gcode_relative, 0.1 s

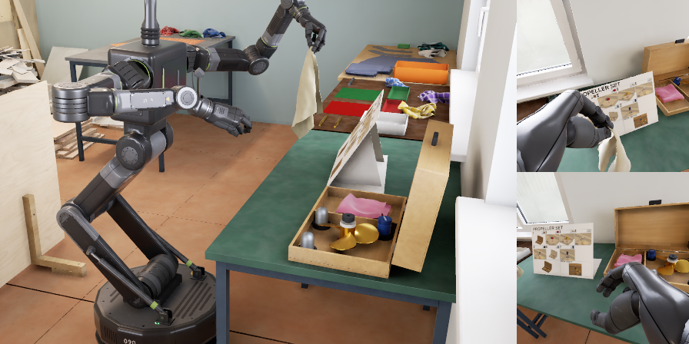R 392 -195 1042, 6 71 -70, 100 -1 8, 30, tips 15 25 124, 23 70 126, 6 69 125, -10 40 66, -22 39 60. L 512 306 1215, 2 -50 -86, -100 -5 0, 0, tips 14 -42 125, 24 -50 126, 8 -50 126, -10 -43 56, -22 -42 51. Base. Camera 942 -1817 1556, -27 89 -36, 96 29 2

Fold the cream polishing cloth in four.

T1 G91 G1 X-0.4 Y-0.3 Z0.1
T2 G91 G1 X-0.1 Y-0.4 Z0.2
M100 (base) -2.3 -29.9 0.0
